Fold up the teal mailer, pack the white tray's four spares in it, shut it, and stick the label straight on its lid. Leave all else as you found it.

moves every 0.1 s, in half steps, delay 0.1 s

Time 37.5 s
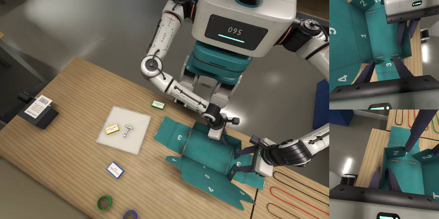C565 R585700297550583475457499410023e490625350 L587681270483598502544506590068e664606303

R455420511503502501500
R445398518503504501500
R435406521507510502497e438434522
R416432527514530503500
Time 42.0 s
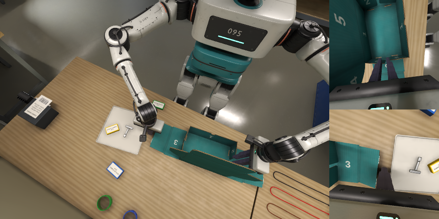C565 R487699307500600500406500534000e457610372 L585685271481598498534508594017e666608304

hold
hold
L503522501496498500497
L503524501490500502500
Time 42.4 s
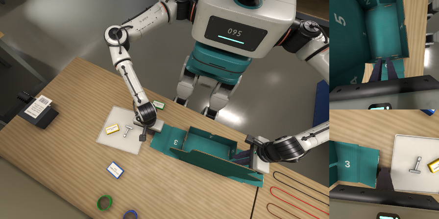C565 R487699308500600500406500534000e457610372 L585685271481598497534509594017e666608304

L503524501489500504500
L501524502491500504500e511502506
hold
hold
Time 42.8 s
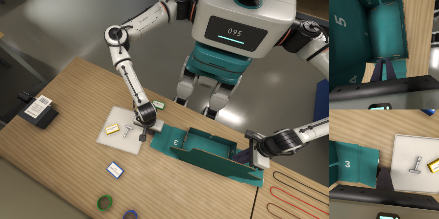C565 R487699308500600500406500534000e457609372 L585686271477597487532520593012e669607306

hold
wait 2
R512512493496498491500
R523520489492498480510
R528500489491500471508
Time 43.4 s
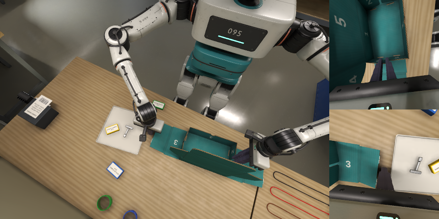C565 R488700307503600499406503533000e457610373 L585686271477597487532520593012e670607306

R527470487488500464522
R527456487485500461500
R528454489487500462540
R528456489488500464540e484504534
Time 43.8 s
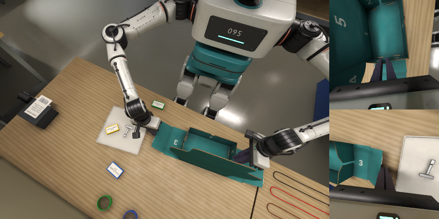C565 R494695305528596490410529531006e452613381 L585686271477597487532520593012e670607306

R530456488488500464540
R535460486489500468537
R545470482492500473526
R558488477493500483500
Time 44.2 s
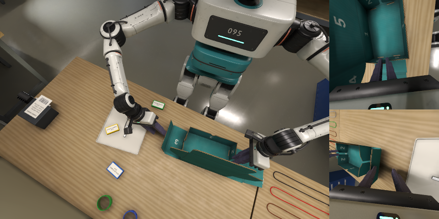C565 R500685303551584482421555528067e450615387 L585685271477597487532520593013e670607306

R564506477496500489500 L503522503
R558524479499500492500
R549534483500500496495e518518474
R545524482499500498500e516508474
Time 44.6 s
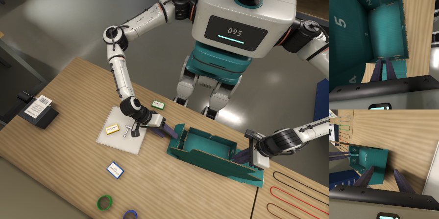C565 R513685298560577479427564525074e452620383 L585686271477597487533520592012e669607306

R548506481501498502490
R553490481504500509500
R555484481507500519491
R551486482510500526500
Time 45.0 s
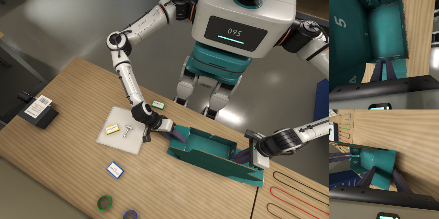C565 R524687295558578480426562526064e456619376 L585686271477597488533520592012e670607306

R541496484511500532490
R528508489512500536500
R514518492514500540494
R505528496514500540500e566466439
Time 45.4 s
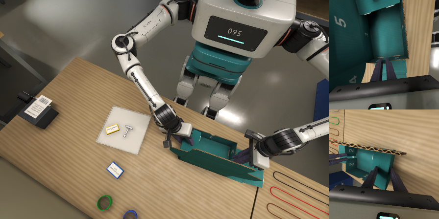C565 R533685292539591486414541530046e466611362 L585686271477597488533520592012e669607306

R503534497515500537495
R499534498515500537500
R495534498512498536493
R480536488510498530500
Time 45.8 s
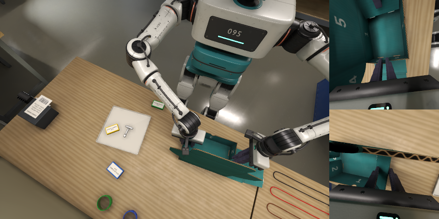C565 R533691291510599497406511533036e481606350 L585686271477597487533520592012e670607306

R468536480510500524477
R470526484506500515500
hold
R494508496
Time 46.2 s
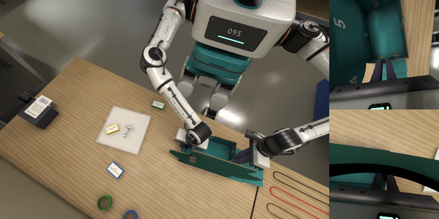C565 R529696289493600503406492532014e492607345 L585685271477596487532520593012e670607306

R494502496
R495500498
R495504498500502504495
R495518498500502504504
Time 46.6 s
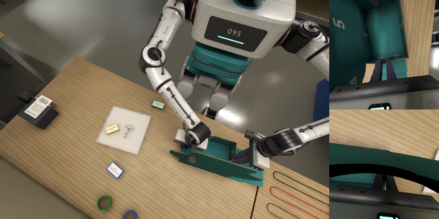C565 R529695289494600503405493531011e492607346 L585686271477597488532520593013e670608306

R495530498
R495538498
R495542498
R496536501
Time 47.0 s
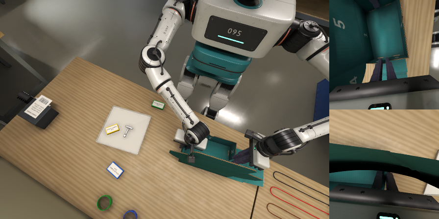C565 R529697289494600501405494531012e491608346 L585686271477596487532520592012e669608306

R496524501505504507500
R497512503
R497506503
R497504503
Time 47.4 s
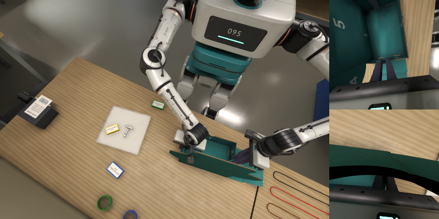C565 R528699288494600501405494532012e492609346 L585686271477596487533520592013e669608306

L505520502501500497500
hold
hold
L501484504
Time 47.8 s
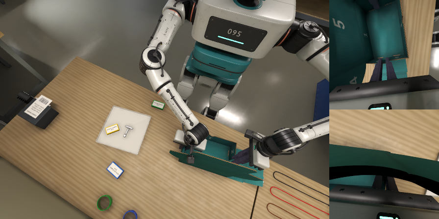C565 R529699288494600501405494532012e491609346 L585686271477596487533520592013e670608306

L494452507504498500500
L462450519503486518497
L431474538502472538496e520506513
L412494550502464549500e519520514
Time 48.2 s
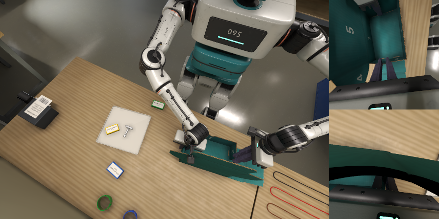C565 R529699288494600501405494532012e491609346 L582678273473595488527520594014e671606307

L402500552502462553500e513532512
L403502554502462553497
L405498553504462552497
L407500554504464552500
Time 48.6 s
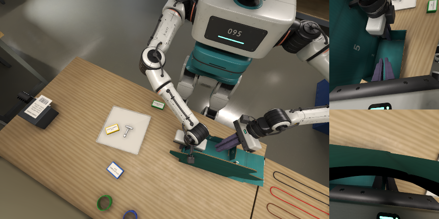C565 R529699288494600501405494532012e491609346 L562678284445580476491523597007e673613309

L410500551504464552495
L411498548504462552500
L413496547502462553500
R494510502 L438502533501470540500
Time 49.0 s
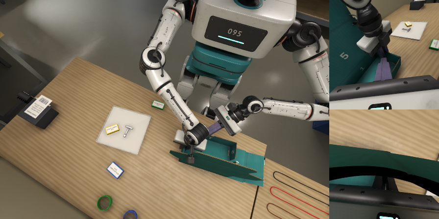C565 R529699288494600501405494532012e491609346 L542677296427556461459510590000e665636313

R494520502 L475516512e476554533
R494526502 L496528500e496516512
R494530502 L502534495e504508509
R497532503 L503540497e504508511
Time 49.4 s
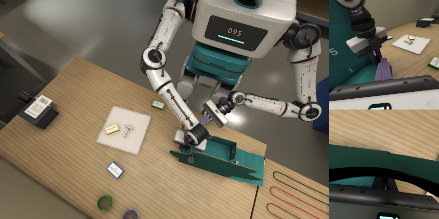C565 R529700288494600501405494532013e492610346 L533679301424542451446501584000e659651321

R497530503 L504548499e504508509
R497528503 L504548500e500508504
Le498506501
R497520503 L503534501
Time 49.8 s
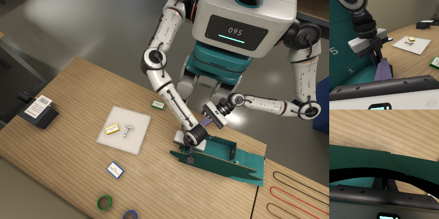C565 R529701288495600501405495532013e492611346 L534680301422538450446501584000e660652323

R497512503 L501514502
R497508503 L498496501
L497478499504500494500
L528470484510494492500e511464474
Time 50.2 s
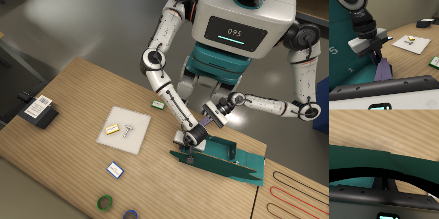C565 R529702288495600501405495532012e492611346 L534680301424541450446501584000e659652322

L576482463521486483500e540438471
L605492450530480477500e558424477
L611496449531480475500e560420483
L612496451533480474500e556420491
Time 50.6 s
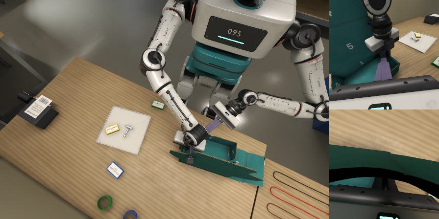C565 R529702288495600501405495532012e492611346 L547675295433556450438495578000e667641317

L612494451534478476500e553424498
L615496452532478477500
L615502452531478475500
L613510453533478474500
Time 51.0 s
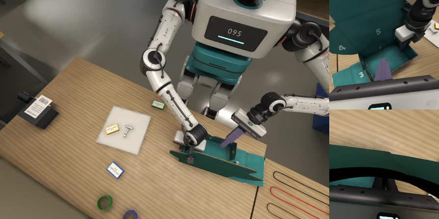C565 R529702288495600501405495532012e492611346 L572674284453577458425490566000e679624317

L612516456533478474500
L612520456532478477500
L612524458532478477500
L612524458531478475500
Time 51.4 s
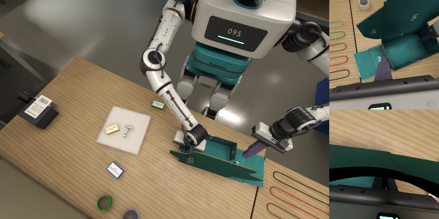C565 R529702288495600501405495532012e492611346 L597676274475593472414491550000e684617319

L610522458531478475500
L600532460528480478500e483496483
L584546462523484482500
L561570463514490486500
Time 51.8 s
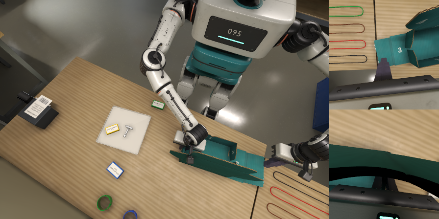C565 R529702288495600501405495532012e492611346 L621682265494600493406497534000e683615317

L534596467506496493500
L516582476
L506538489497500499500
hold
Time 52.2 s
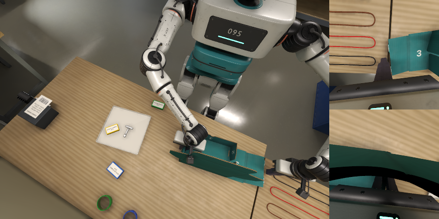C565 R529702288495600501405495532012e492610346 L630699259500600501404500529000e678620315

hold
L484512502502500510500
L470518505506502519510
L468498506509502529508
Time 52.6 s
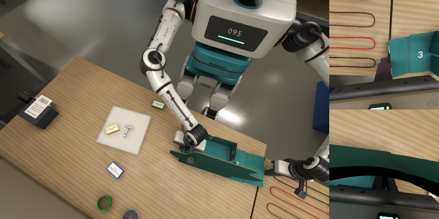C565 R529702288495600501406495532012e492611346 L629700259497600500405497530000e678621315

L471470507512500536522
L471456507512500541500
L471454507511500539540
L471456509512500536540
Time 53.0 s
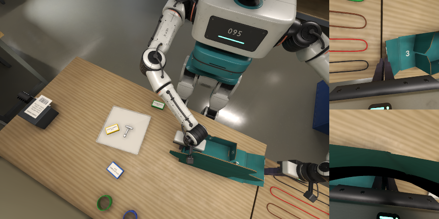C565 R529702288495600501406495532012e492611346 L623695260472596508409471529006e681621317

L470456510512500536539
L463460510511500532500
L454468514508500527508
L442484517506500519500e497502497
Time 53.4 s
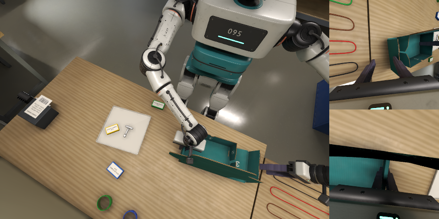C565 R529702288495600501406495532012e492611346 L616686262448584516420446525066e683621319

L435504521504500511500
L441524519503500507500
L450534515502500506495
L454524514
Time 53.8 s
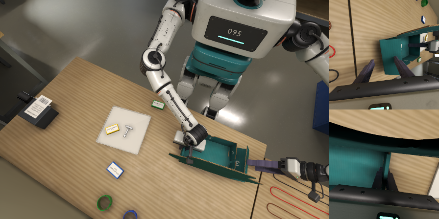C565 R529702288495600501406495532012e492611346 L603685267439577519426437524073e681623318

L452506515499502498491
L448492516496502491500
L446484517494500481481
L450486515492500473500
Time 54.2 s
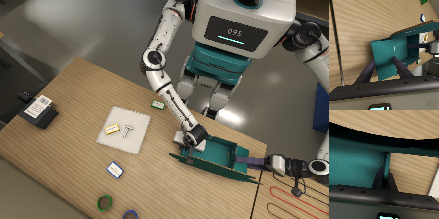C565 R529702288495600501406495532012e492611346 L592687270441579518425438524065e678626316

L458496512491500467491
L471506507490500463500
L484518504487500462494
L494526500487500462500
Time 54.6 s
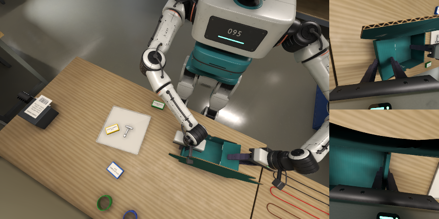C565 R529702288495600501406495532012e492611346 L583686273462592512413460528046e669623309

L497532499487500462495
L501534497487500462500
L505532496490498465493e442496478
L512534480490498470500
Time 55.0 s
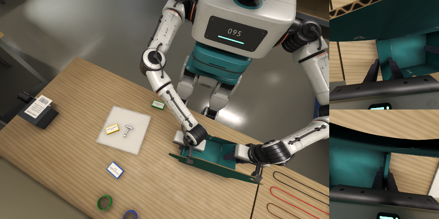C565 R529702288495600501406495532012e492611346 L582691273490599503405489531037e657623304

L515534466492500475490
L516524470496500484476
L509514484
hold
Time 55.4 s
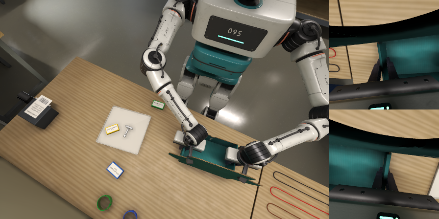C565 R529702288495600501406495533012e492611346 L585696269508600498405508531016e648623301

hold
L502504495
L502500495
L502506495
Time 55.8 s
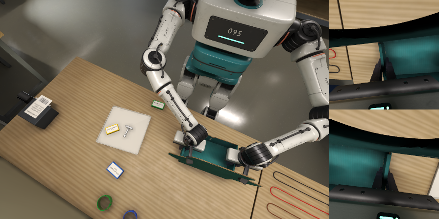C565 R529702288495600501406495533012e492611346 L585696269506600498405507531012e648623301

L502510495
L502512495
L502512495496498495504
hold
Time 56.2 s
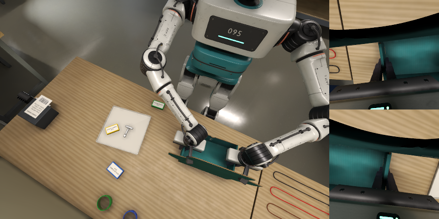C565 R529702288495600501406495533012e492611346 L585696269506600498405507531011e648623301

hold
hold
hold
hold
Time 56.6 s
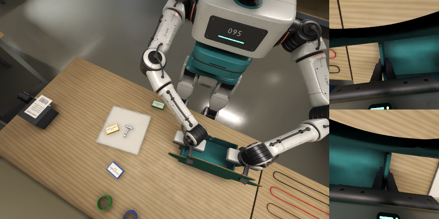C565 R529702288495600501406495533012e492611346 L585696269507600498405507532012e648623301

hold
R499504503501498504500
R500502500500498500510
R500502500501500502509
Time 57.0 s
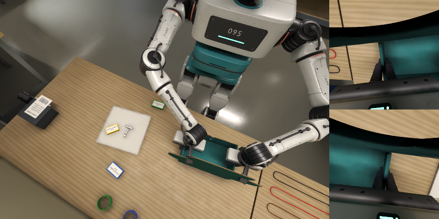C565 R529702288496600500406496533011e491611346 L585696268507600498405507532012e648623301

hold
hold
R502496499e510492494
R502462499e500470496
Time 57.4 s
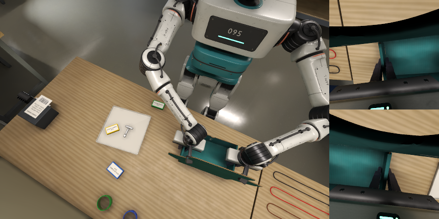C565 R529701288495600501406495533020e491611346 L585696268507600498405507531012e648623301

R499424498e489450500
R497408499
R504410500498498501497
R527434502485490500500
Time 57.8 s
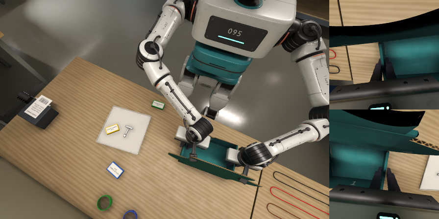C565 R529685288495600500406495533017e489602346 L585697268506600498405507532012e648623301

R558460505467480498496
R585484509452472498500
R604498513441466498496
R613504509438464495500e511492496
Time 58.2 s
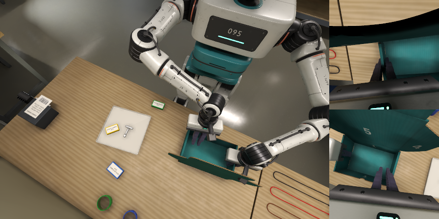C565 R543677290497595470401502517008e484594349 L585697268506600498405507532012e648623301

R618502500438462495500e525518486
R619500485436462495500e537544479
R622496471435462493491e549566478 Le493498498
R624494460436462495500e557580482
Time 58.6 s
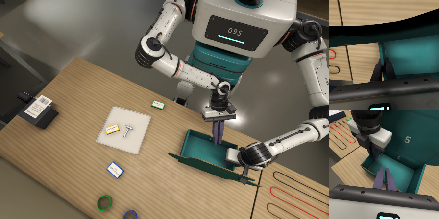C565 R569677289515571431401506485000e490598346 L585697268506600498405507532012e648623301

R612496456438466496500e556582489
R568508471460478497500e535558497 L505516496
R522522489 L505524496
R498530494 L505528496
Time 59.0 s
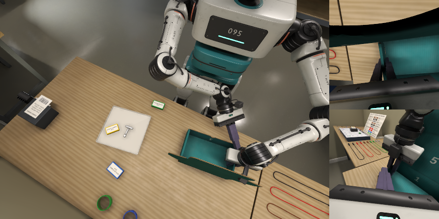C565 R589678283532542415407500464000e501613343 L585697268506600497405507531012e648622301

R493532494 L506530498
R492540497 L506532498
R496546500 L504532499
R496544500
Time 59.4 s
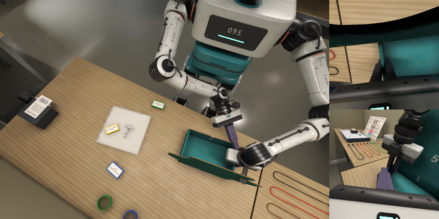C565 R588680282533538414407500464000e501617344 L584698268506600497405506532013e648623301

R498540501
R498522501e505490496 L504518500
R500504500e502472493 L504510500
R501484497e502468493
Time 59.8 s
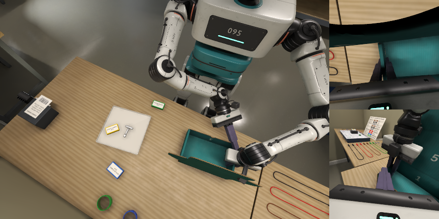C565 R588680283533539414407500464000e501618344 L584699268505600496405506531012e649624301

R498468501e496466495 L506508500
R485460527e483468500
R474464553e470474505
R481478540
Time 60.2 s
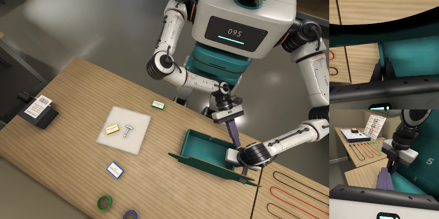C565 R587674287533542415407500464000e499611344 L584699268505600496405506531012e649624301

R494494511
R499500498
hold
hold
L502506499500498496500
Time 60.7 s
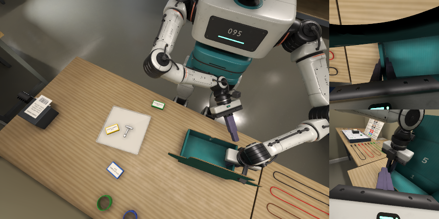C565 R585672291532542415407500464000e496609344 L584699268505600496405506531012e649623301

L500504500499500498510
L500502500499500498508
hold
hold
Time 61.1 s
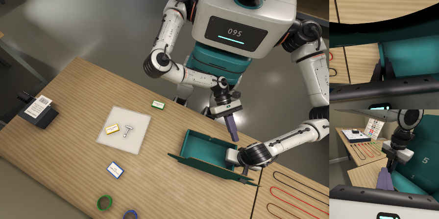C565 R585672291532542415407500464000e496609344 L584699268503600497405504532011e649623301

hold
hold
R493502505502502499512 L502494499
R456510526515508500500 L502456499
